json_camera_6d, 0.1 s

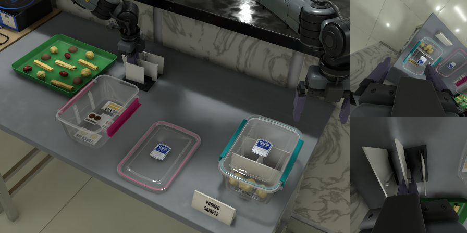R -145 -182 1541, 3 68 73, -43 67 -61, 6. L 331 -4 997, -1 73 69, -100 -6 6, 94. Base. Camera 1778, 1 -73 -69
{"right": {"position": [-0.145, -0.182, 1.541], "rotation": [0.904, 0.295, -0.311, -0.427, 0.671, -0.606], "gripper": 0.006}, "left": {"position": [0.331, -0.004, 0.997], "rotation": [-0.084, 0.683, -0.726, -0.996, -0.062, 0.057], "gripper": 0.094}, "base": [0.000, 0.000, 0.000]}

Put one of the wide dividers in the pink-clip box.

{"right": {"position": [-0.156, -0.176, 1.529], "rotation": [0.902, 0.298, -0.313, -0.431, 0.667, -0.608], "gripper": 0.000}, "left": {"position": [0.330, -0.003, 0.996], "rotation": [-0.084, 0.682, -0.726, -0.996, -0.062, 0.057], "gripper": 0.094}, "base": [0.000, 0.000, 0.000]}
